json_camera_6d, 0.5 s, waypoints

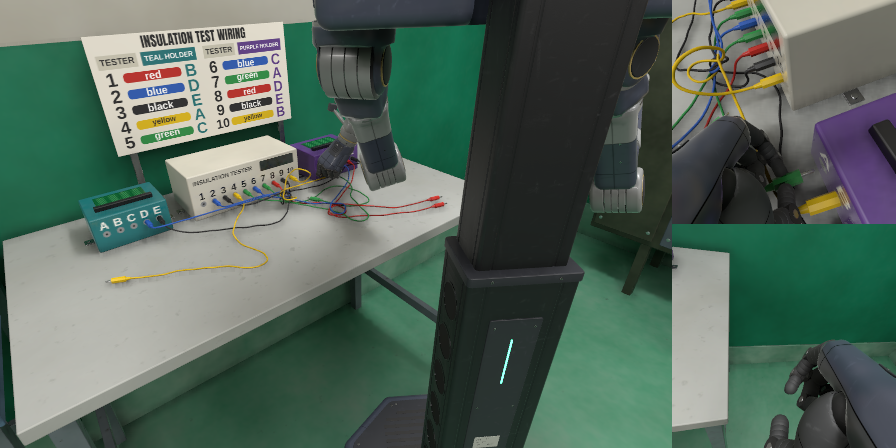R 565 -223 1111, -37 83 41, -14 -49 86, 12, tips 17 28 106, 17 66 108, 6 43 74, -10 40 66, -21 39 59. L -19 -157 1280, 0 51 86, 75 -57 34, 1, tips 18 -34 106, 19 -56 108, 7 -45 62, -10 -44 55, -23 -42 51. Base. Camera 532, -3 -87 -50
{"right": {"position": [0.565, -0.223, 1.111], "rotation": [-0.917, -0.262, -0.300, -0.143, -0.488, 0.861], "gripper": 0.012, "thumb": [0.017, 0.028, 0.106], "index": [0.017, 0.066, 0.108], "middle": [0.006, 0.043, 0.074], "ring": [-0.010, 0.040, 0.066], "little": [-0.021, 0.039, 0.059]}, "left": {"position": [-0.019, -0.157, 1.280], "rotation": [-0.663, -0.644, 0.383, 0.749, -0.567, 0.344], "gripper": 0.001, "thumb": [0.018, -0.034, 0.106], "index": [0.019, -0.056, 0.108], "middle": [0.007, -0.045, 0.062], "ring": [-0.010, -0.044, 0.055], "little": [-0.023, -0.042, 0.051]}, "base": [0.000, 0.000, 0.000]}

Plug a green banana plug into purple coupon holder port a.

{"right": {"position": [0.565, -0.223, 1.110], "rotation": [-0.917, -0.259, -0.303, -0.147, -0.487, 0.861], "gripper": 0.012, "thumb": [0.016, 0.027, 0.107], "index": [0.017, 0.066, 0.108], "middle": [0.006, 0.044, 0.073], "ring": [-0.010, 0.040, 0.065], "little": [-0.021, 0.039, 0.059]}, "left": {"position": [-0.027, -0.162, 1.286], "rotation": [-0.662, -0.644, 0.383, 0.749, -0.566, 0.344], "gripper": 0.000, "thumb": [0.019, -0.046, 0.101], "index": [0.021, -0.045, 0.102], "middle": [0.007, -0.045, 0.063], "ring": [-0.011, -0.044, 0.055], "little": [-0.022, -0.042, 0.051]}, "base": [0.000, 0.000, 0.001]}
